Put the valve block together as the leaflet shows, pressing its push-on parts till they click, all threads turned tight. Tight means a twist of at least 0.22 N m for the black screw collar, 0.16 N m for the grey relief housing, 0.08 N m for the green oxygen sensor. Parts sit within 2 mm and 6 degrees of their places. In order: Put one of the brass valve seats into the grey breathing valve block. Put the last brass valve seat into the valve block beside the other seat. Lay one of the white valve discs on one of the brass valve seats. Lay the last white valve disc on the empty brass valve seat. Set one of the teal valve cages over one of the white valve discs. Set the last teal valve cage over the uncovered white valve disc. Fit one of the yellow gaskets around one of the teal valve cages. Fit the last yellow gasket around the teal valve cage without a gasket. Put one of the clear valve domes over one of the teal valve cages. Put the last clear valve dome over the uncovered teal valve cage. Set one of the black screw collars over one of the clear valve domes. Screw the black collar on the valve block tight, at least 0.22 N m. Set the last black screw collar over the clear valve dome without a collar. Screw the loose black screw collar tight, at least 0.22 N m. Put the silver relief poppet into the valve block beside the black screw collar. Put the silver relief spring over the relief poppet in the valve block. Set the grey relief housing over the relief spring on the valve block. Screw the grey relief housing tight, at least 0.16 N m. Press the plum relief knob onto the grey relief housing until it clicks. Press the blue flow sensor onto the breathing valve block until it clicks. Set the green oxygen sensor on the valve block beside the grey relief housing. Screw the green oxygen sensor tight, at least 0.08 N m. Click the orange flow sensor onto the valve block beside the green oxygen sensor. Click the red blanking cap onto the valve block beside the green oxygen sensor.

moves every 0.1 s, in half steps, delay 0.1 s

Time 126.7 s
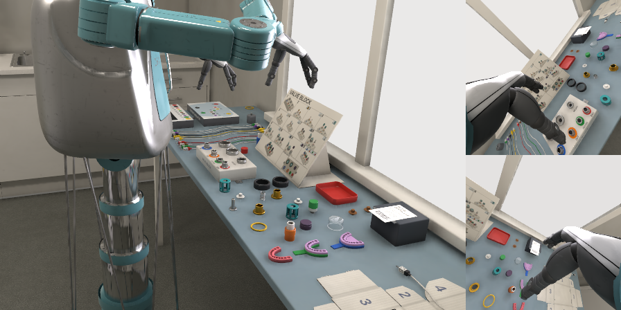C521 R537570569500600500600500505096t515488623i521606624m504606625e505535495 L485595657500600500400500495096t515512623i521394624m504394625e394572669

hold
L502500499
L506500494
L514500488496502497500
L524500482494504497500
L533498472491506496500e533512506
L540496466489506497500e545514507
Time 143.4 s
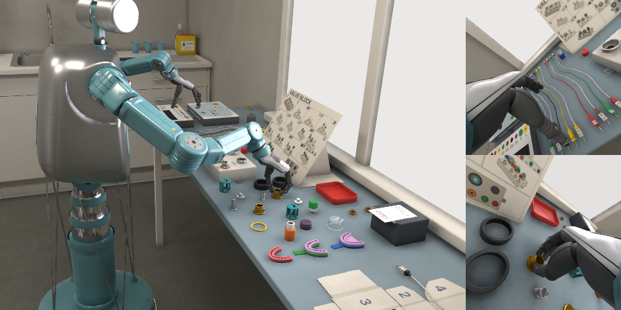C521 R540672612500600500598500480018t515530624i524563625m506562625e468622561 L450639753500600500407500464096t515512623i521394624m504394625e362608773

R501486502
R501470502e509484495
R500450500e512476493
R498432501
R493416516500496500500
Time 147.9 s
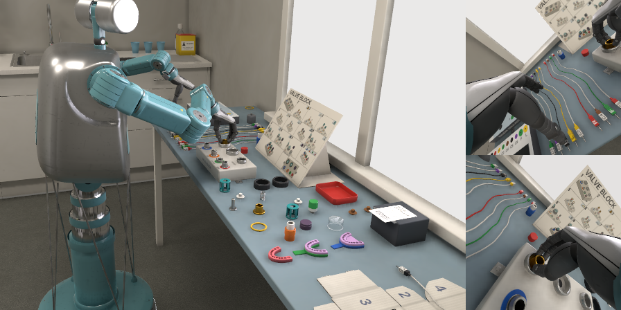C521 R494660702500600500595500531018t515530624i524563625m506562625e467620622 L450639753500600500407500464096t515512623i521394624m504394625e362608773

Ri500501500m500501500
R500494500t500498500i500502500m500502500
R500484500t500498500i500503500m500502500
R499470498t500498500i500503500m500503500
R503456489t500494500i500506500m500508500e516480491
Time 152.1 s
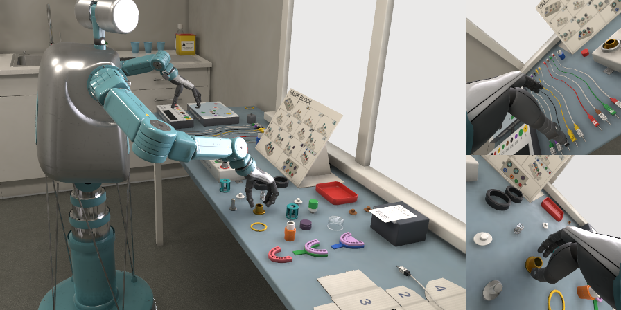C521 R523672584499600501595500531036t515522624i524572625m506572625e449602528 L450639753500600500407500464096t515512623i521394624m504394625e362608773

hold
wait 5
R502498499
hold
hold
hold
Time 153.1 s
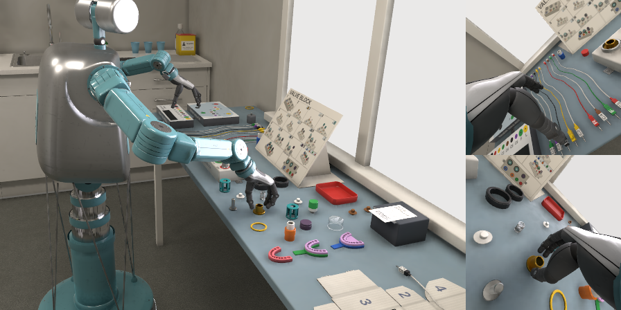C521 R523672583499600501595500531036t515522624i524572625m506572625e449602528 L450639753500600500407500464096t515512623i521394624m504394625e362608773

Rt501504500i500496500m500495500
hold
Rt500504500i500496500m500495500
Rt500503501i500496501m500495500
Rt500503500i500496500m500495500
Rt500504500i500495500m500495500
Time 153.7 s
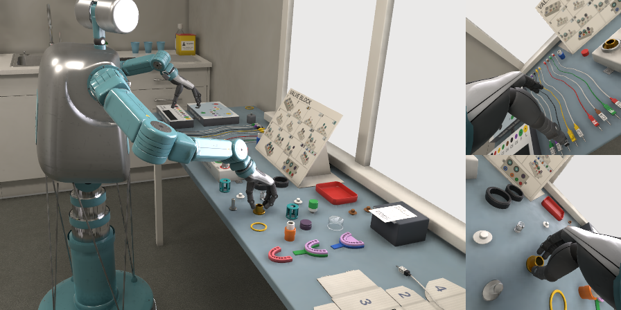C521 R523672583499600501595500531024t515527625i524566626m506565626e449602528 L450639753500600500407500464096t515512623i521394624m504394625e362608773

Rt500505500i500494500m500495500
Rt500499500i500495500m500499500
Rt500501499i500499499m500498499
Rt501507498i499498499m500497498
Rt501513497i499497499m500495498
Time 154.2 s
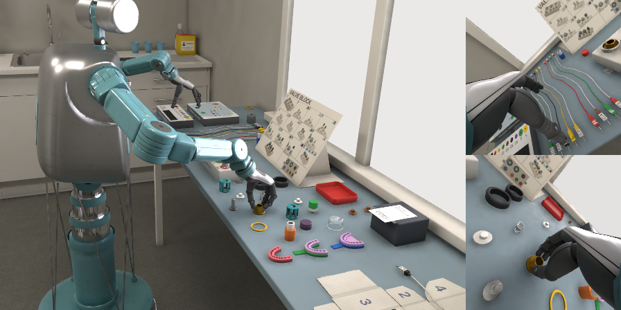C521 R523672583499600501595500531020t515527624i524562625m506562625e449602528 L450639753500600500407500464096t515512623i521394624m504394625e362608773

Rt501511498
Ri499496499
Ri499495498
Rm500495498
hold
Rt500510497
R500498500
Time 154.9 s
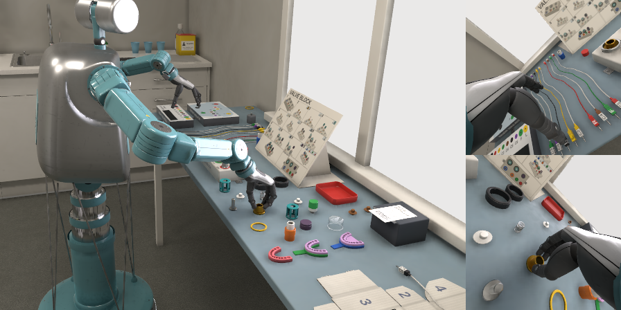C521 R523672583499600501595500531019t515529624i524562625m506562625e449602528 L450639753500600500407500464096t515512623i521394624m504394625e362608773

R500488500t501511497i499495499m500494498
R500472500
R500450500
R499432503i499494498
R495418516t500513497
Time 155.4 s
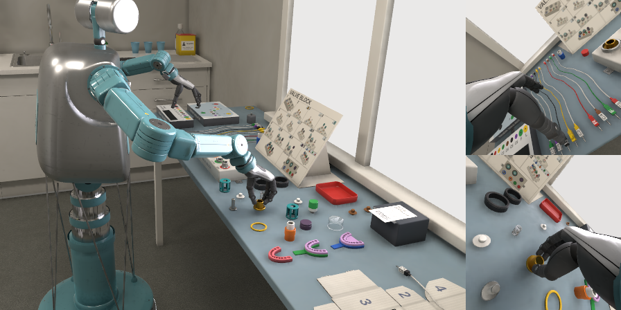C521 R523665583500600501595500530018t516529624i524563625m507562625e448598527 L450639753500600500407500464096t515512623i521394624m504394625e362608773

R493410536
R485428568500500500500e522504515
R481456593i499494498e540526535
R478482608
R476496612
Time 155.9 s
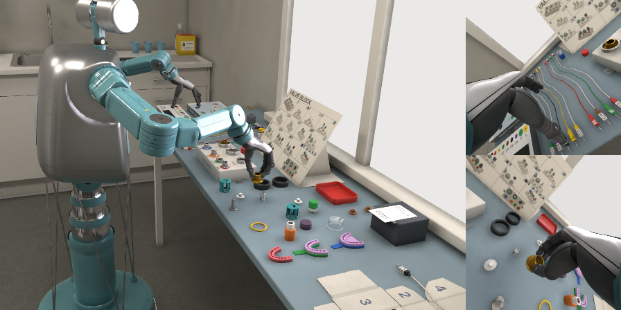C521 R520648599500600500595500530018t515529624i524562625m507562626e456601533 L450638753500600500407500464096t515512623i521394624m504394625e362608773

R476500612
R476500612
R476500612
R474502613
R476500612e541528598
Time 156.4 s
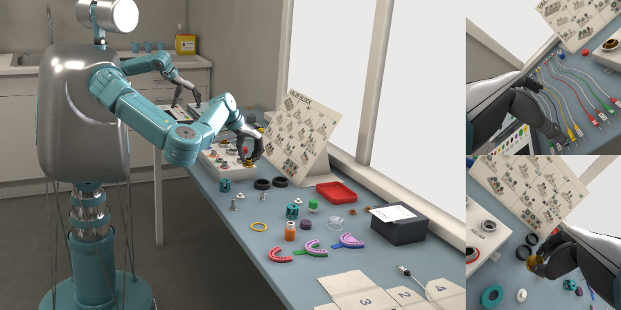C521 R514648628500600500595500530018t515529624i524562625m507562626e468614555 L450639753500600500407500464096t515512623i521394624m504394625e362608773

R476500612e536520601
R476500612e529518605
R474500613e521516607
R476500612e515510609
R478500611e507504606
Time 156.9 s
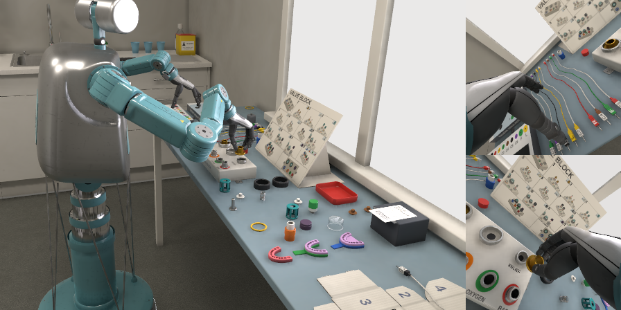C521 R507648658499600500595500530018t515529624i524562625m507562626e476618582 L450639753500600500407500464096t515512623i521394624m504394625e362608773

R478504604e500502598
R480508591e495500585
R485518563
R493520536
R496516514
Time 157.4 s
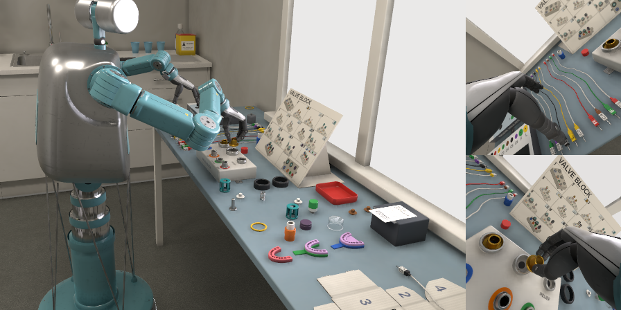C521 R503651680500600500595500530018t515529624i524562625m507562626e474619601 L450639754500600500407500464096t515512623i521394624m504394625e362608773

hold
hold
hold
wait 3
R498502501
R497506499499500498500
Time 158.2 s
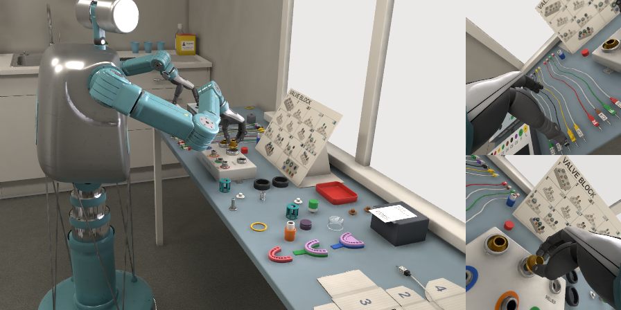C521 R502652681500600501595500531018t515529624i524562625m507562626e474620601 L450639753500600500407500464096t515512623i521394624m504394625e362608773

R497510499
R499512498
R500516500
R500518500
R500520500
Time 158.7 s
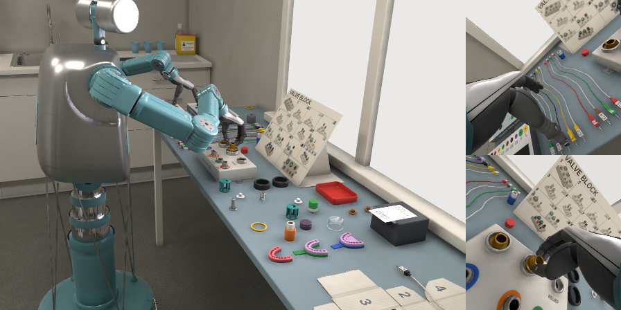C521 R502656681500600500595500531018t515529624i524562625m507562626e473621601 L450639753500600500407500464096t515512623i521394624m504394625e362608773

R500520500
R500516500
R500510500
hold
R500502500
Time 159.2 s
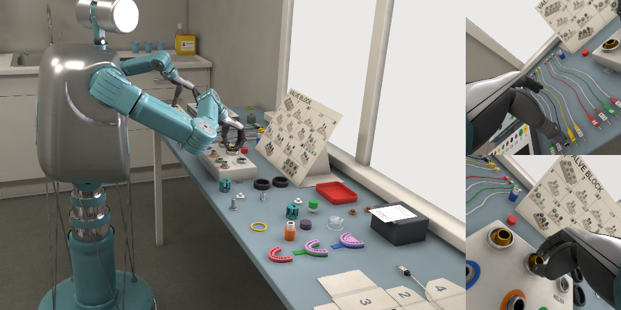C521 R502659681500600500595500531018t515529624i524562625m507562626e472623601 L450638753500600500407500464096t515512623i521394624m504394625e362608773

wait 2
R500500500t501506498i500497499m499497498
Rt500499500i500499500m500499500
R500498500i500501500m500501500
R500494500t500498500i500502500m501502500
R500486500t500498500i500503500m500502500
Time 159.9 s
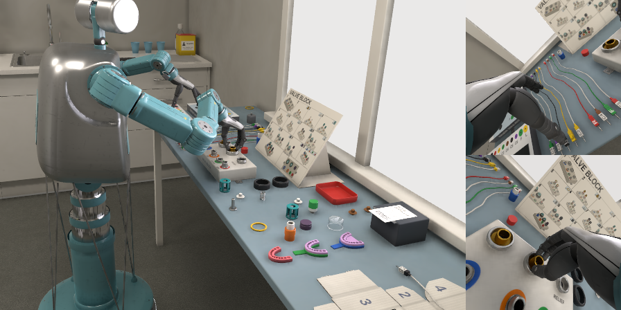C521 R502659681500600500595500531022t515527624i524564625m507564626e473623601 L450639753500600500407500464096t515512623i521394624m504394625e362608773

R501476497t500498500i500503500m500503500
R512470484t500496500i500505500m500507500
R526468465
R544478439t500498500i499503500m500504500e515482446
R554492421e512484427
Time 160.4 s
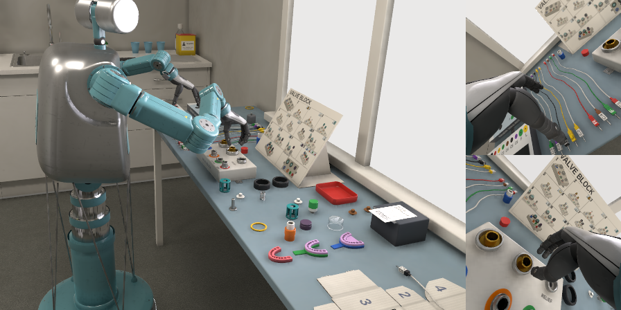C521 R507652674501600500595499531032t515523624i524569625m507570626e475619595 L450639753500600500407500464096t515512623i521394624m504394625e362608773

R561500413
R562504410
R562506410
R564504409
R564504409
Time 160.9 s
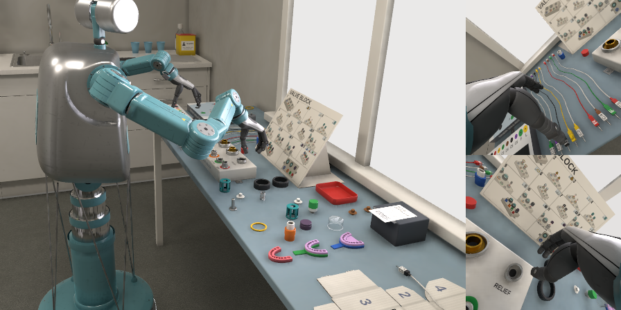C521 R523653651500600500595500531032t515523624i524570625m507571626e475617575 L450639753500600500407500464096t515512623i521394624m504394625e362608773

R564506409
R565506411e494480444
R564504409e493478451
R564504409e492480457
R562504410
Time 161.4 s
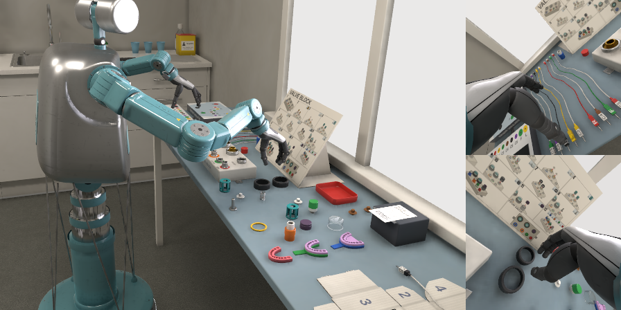C521 R540654627500600500595500531032t515523624i524570625m507571626e473612561 L450638753500600500407500464096t515512623i521394624m504394625e362608773

R562506410
R563504412
R558506419
R550512430
R534520451
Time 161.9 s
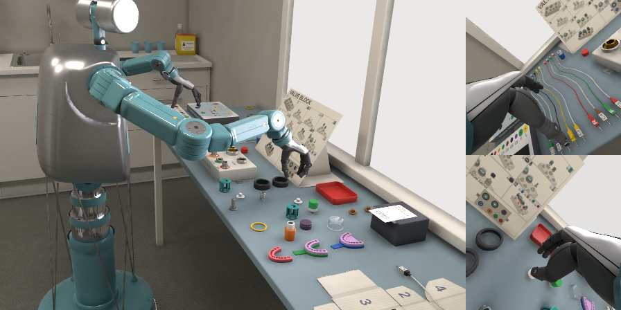C521 R555656606500600500595500531032t515523624i524570625m507571626e472610557 L450639753500600500407500464096t515512623i521394624m504394625e362608773

R518524471
R508518489
hold
hold
hold
hold
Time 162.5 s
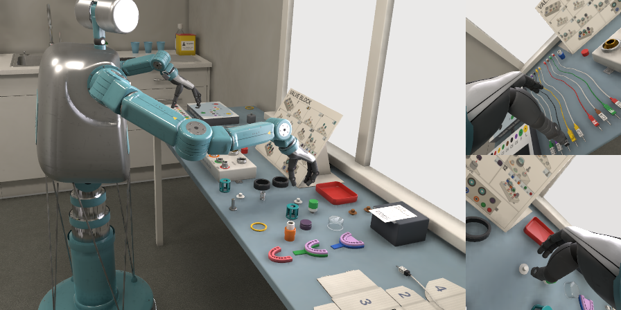C521 R557660602500600500595500531032t515523624i523570625m507571626e472610557 L450639753500600500407500464096t515512623i521394624m504394625e362608773

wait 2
R500516500t500505500i500496500m500495500
R498534501t500505499i500498500m500497499
R497546499t500503500m500498500
R497548499t500502500i500499500m500498500
R499542498t500506499i500497499m499496499
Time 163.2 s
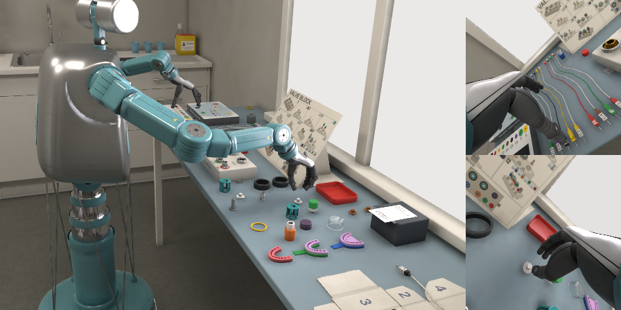C521 R557667602500600500595500531025t515527624i524567625m507567625e471613559 L450639753500600500407500464096t515512623i521394624m504394625e362608773

R500534500t500501500i500499500m500499500
R500526500t500505499i500497500m500497499
R500520500t500498501i500500501m500501501
hold
hold
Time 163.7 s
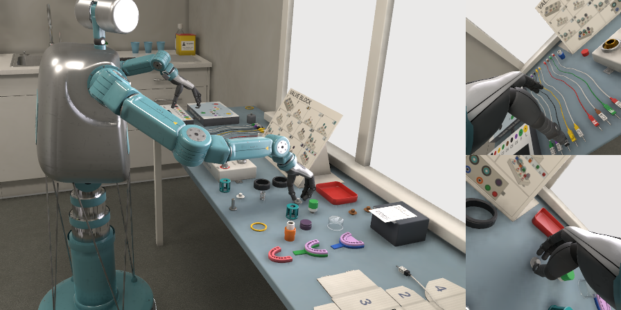C521 R557674602500600500595500531020t515530624i524565626m506565625e471616560 L450639753500600500407500464096t515512623i521394624m504394625e362608773

R500500500
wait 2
Rt500506500i500494500m500494500
hold
Rt500506500i500493500m500494500
Rt500505500i500493500m500494500
Rt500505500i500493500m500494500
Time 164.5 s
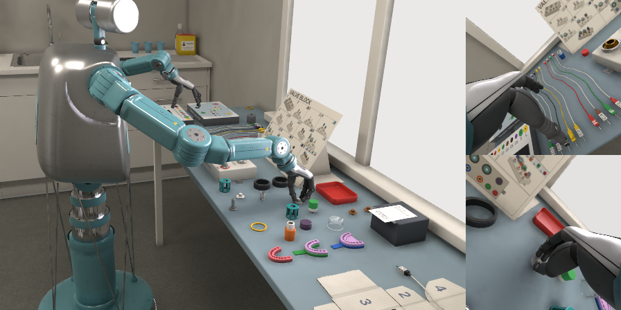C521 R557674602500600500595500531010t515535625i524559626m506559626e471616560 L450639753500600500407500464096t515512623i521394624m504394625e362608773

Rt500505499i500493499m500494499
Rt500503499i500497499m500498499
Rt500507497i499497498m500497498
Rt501511496i499496498m500496497
hold
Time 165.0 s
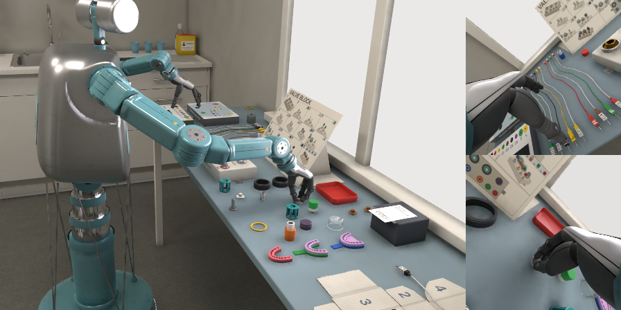C521 R557674602500600500595500531004t515536625i524555626m506556626e471616560 L450639753500600500407500464096t515512623i521394624m504394625e362608773

hold
Ri499495498m499495498
hold
hold
R500486500
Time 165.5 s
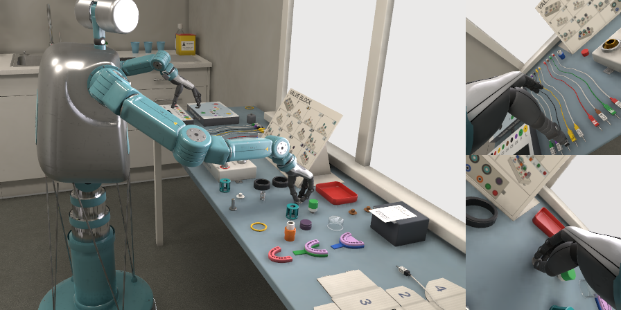C521 R557674602500600500595500531003t515537624i524554625m506556625e471616560 L450639753500600500407500464096t515512623i521394624m504394625e362608773

R500470500
R500448500e506474485
R497432506
R483420528
R467422551
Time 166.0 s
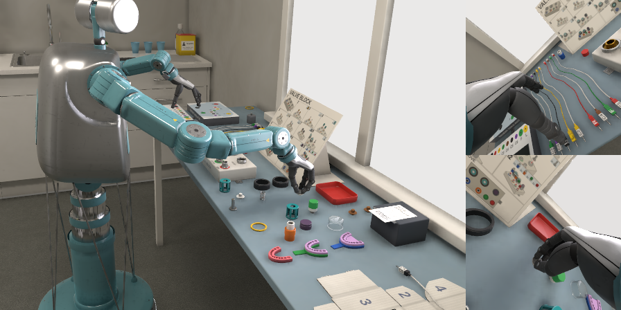C521 R556662603501600500595499530003t515538624i524554625m506556625e471610557 L450638753500600500407500464096t515512623i521394624m504394625e362608773

R453446575
R442472590
R438490599
R438494601
R437496600e514512545
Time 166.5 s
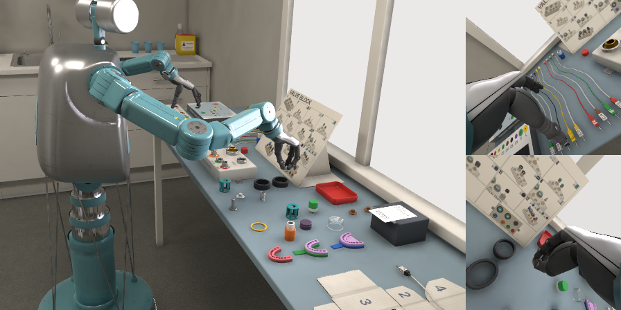C521 R543652624501600500595499530003t515538624i524554625m506556625e473612562 L450639753500600500407500464096t515512623i521394624m504394625e362608773

R437496600e514510549
R438496599e514512558
R438496599501500502500e514514566
R438496599e511512572
R438494599e508510576
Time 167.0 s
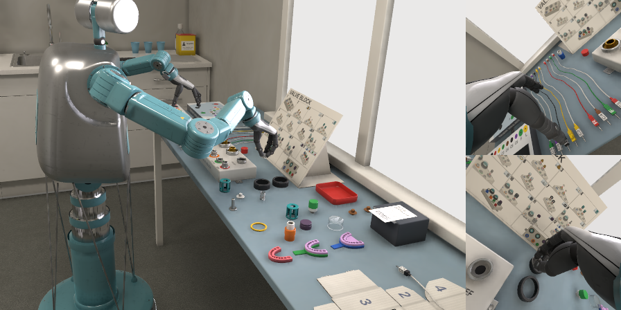C521 R527651650500600500595500530003t515538624i524554625m506556625e476615577 L450639753500600500407500464096t515512623i521394624m504394625e362608773

R437494600
R437496600
R438496599
R438494599
R437496597e487494592
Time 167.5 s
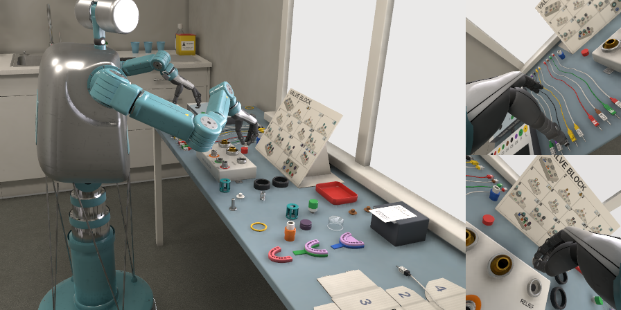C521 R511650676500600500595500530003t515538624i524554625m506556625e476617600 L450639753500600500407500464096t515512623i521394624m504394625e362608773

R437496597
R442498592
R447502582
R463512557
R480520534
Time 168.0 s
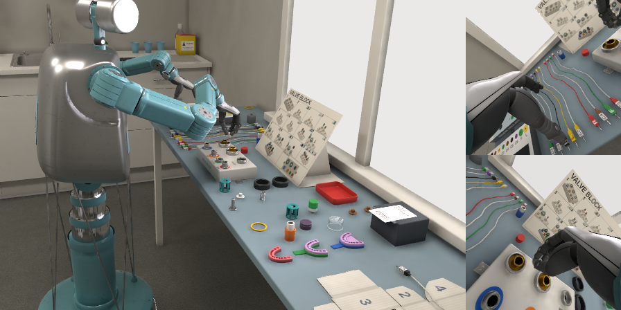C521 R496650699500600500595500530003t515538624i524554625m506556625e470616620 L450639753500600500407500464096t515512623i521394624m504394625e362608773

R492518514
hold
hold
hold
R500500500
hold
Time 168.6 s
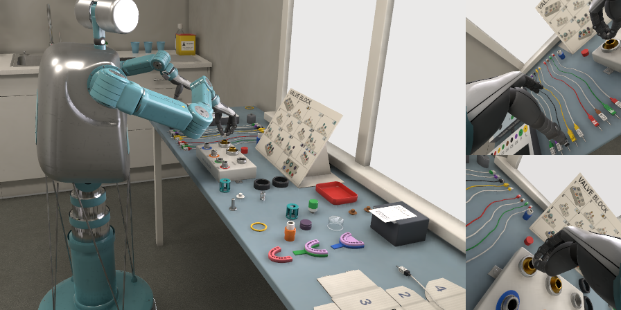C521 R494652702500600500595500530003t515538624i524554625m506556625e469617622 L450639753500600500407500464096t515512623i521394624m504394625e362608773

hold
R498502501
R497506502
R498510501
R500512500
R500510500
R500510500t502509497m500494497
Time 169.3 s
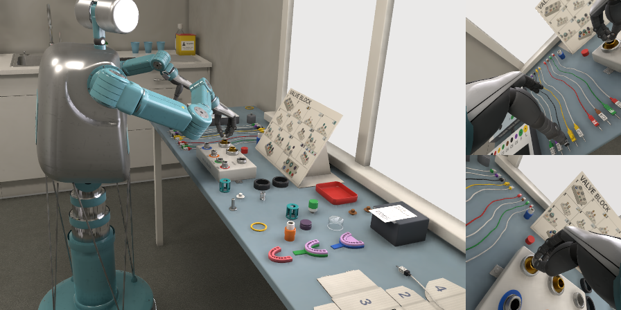C521 R494655703500600500595500530003t515538624i524554625m506556625e468618622 L450639753500600500407500464096t515512623i521394624m504394625e362608773

R500510500
R500510500
hold
hold
hold
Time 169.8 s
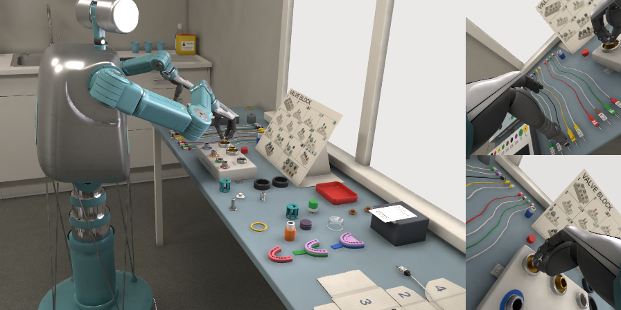C521 R494656703500600500595500530003t516538624i525554625m506556625e468618622 L450639753500600500407500464096t515512623i521394624m504394625e362608773

Rt500505499i499498499m500497499
R500498500t499500500i500499500m500499500
R500496500t500499500i500501500m500501500
R500494500t500499500i500502500m500502500
R500486500t500498500i500503500m500503500
R499474498t500497500i500503500m500503500
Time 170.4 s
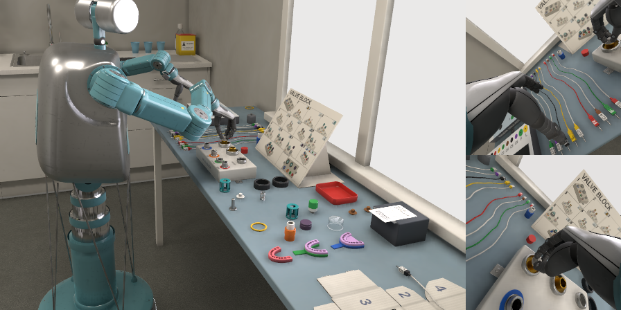C521 R494655702500600500595500530006t516536624i525556625m506558625e468618622 L450639753500600500407500464096t515512623i521394624m504394625e362608773

R500458491t500493500i501510500m500508500e514478497
R505450476i499508500
R510460444m500505500
R515480412498500501500m500501500
R518498393
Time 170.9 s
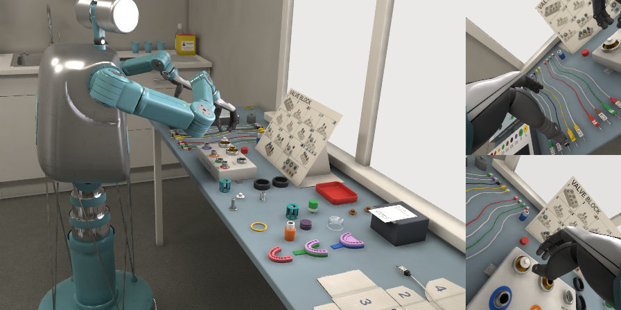C521 R495646695500600501595500530022t516529624i524565625m506566625e473616613 L450639754500600500407500464096t515512623i521394624m504394625e362608773

R519508391e519516395
R518516389e512514390
R518516389e504510388
R518516389e496506390
R519514391e488502390
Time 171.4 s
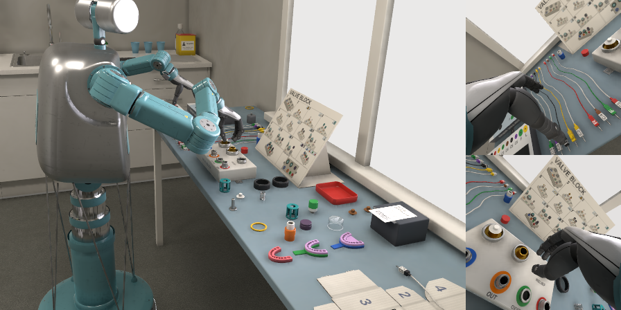C521 R499648666500600500595500530022t516529624i524565625m506565625e475619584 L450638753500600500407500464096t515512623i521394624m504394625e362608773

R519516391e481496389
R519514391e476488387
R516516390
R517514392
R519516391
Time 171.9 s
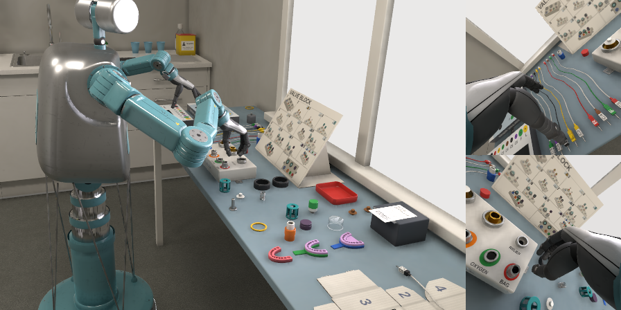C521 R504652637500600500595500531022t516529624i524565625m506565625e468616555 L450639753500600500407500464096t515512623i521394624m504394625e362608773

R519516391
R517516399
R515518412
R510524440
R505526465
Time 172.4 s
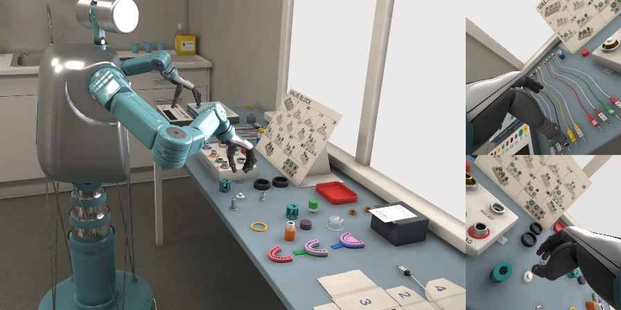C521 R508656611500600500595500530022t516529624i524565625m506565625e456607535 L450638753500600500407500464096t515512623i521394624m504394625e362608773

R501520486
hold
hold
hold
hold
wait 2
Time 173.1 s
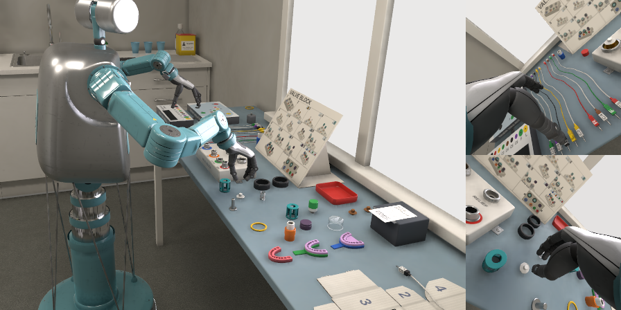C521 R508660609500600500595500530022t516529624i524565625m506565625e455606534 L450639753500600500407500464096t515512623i521394624m504394625e362608773

R503516501
R503534501
R501546502e499510503
R498546501501500497500
R500542500
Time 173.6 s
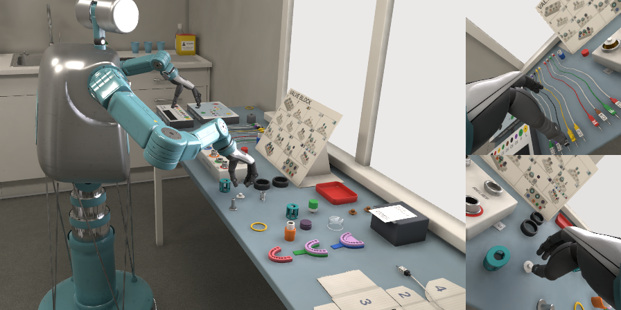C521 R509668609500600500595500530022t516529624i524565625m506565625e455609535 L450638753500600500407500464096t515512623i521394624m504394625e362608773

R500536500500500500500
R500526500
R498518501
R500510500
hold
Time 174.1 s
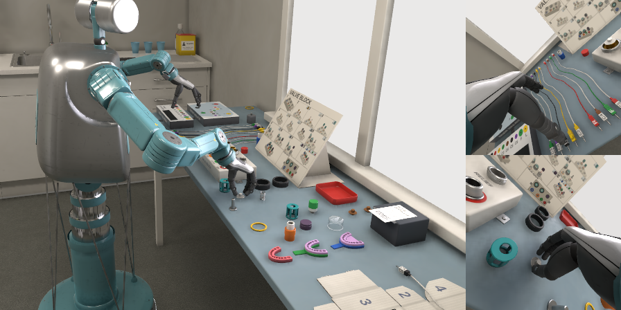C521 R509674609500600500595500530022t516529624i524565625m506565625e454612536 L450639753500600500407500464096t515512623i521394624m504394625e362608773

hold
R500500500
hold
Rt499505500i500495500m500495500
hold
Rt500505500i500495500m500495500
Rt500505500i500495500m500495500
Rt500504500i500495500m500495500
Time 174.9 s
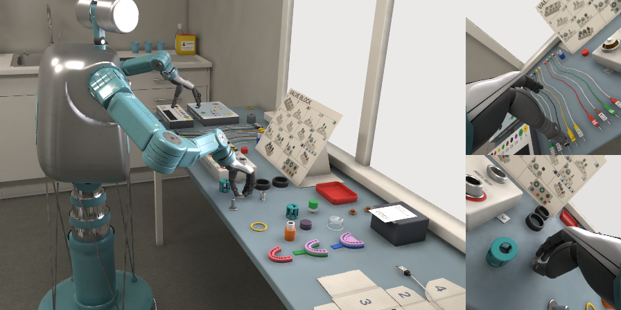C521 R509674609500600500595500530012t515533624i524560625m506560625e454612536 L450639753500600500407500464096t515512623i521394624m504394625e362608773

Rt500504500i500495500m500495500
Ri500494500m500494500
Rt500502499i500499499m500499499
Rt501506498i499498499m500498498
Rt501511496i499497498m500497497
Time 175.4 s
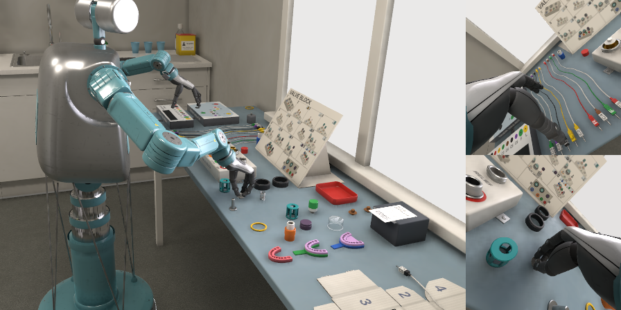C521 R509674609500600500595500530006t515535625i524555626m506556626e454612536 L450639753500600500407500464096t515512623i521394624m504394625e362608773

hold
Ri499495498m500496498
hold
hold
R500488500
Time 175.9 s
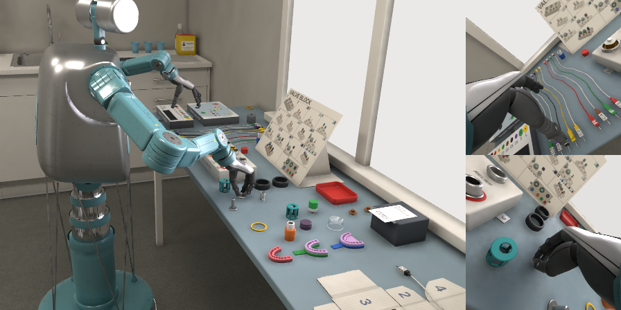C521 R509674609500600500595500530004t515537624i524556625m507556625e454612536 L450639753500600500407500464096t515512623i521394624m504394625e362608773

R500474500
R500456500
R498442505
R498426522
R496420541
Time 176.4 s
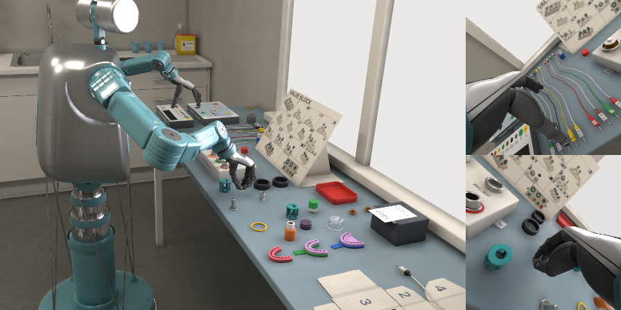C521 R509664610501600500595500530004t515537624i524555625m507556625e456608536 L450638753500600500407500464096t515512623i521394624m504394625e362608773

R493438570
R492462592
R491480606e554538591
R490488609e551532600
R490492609
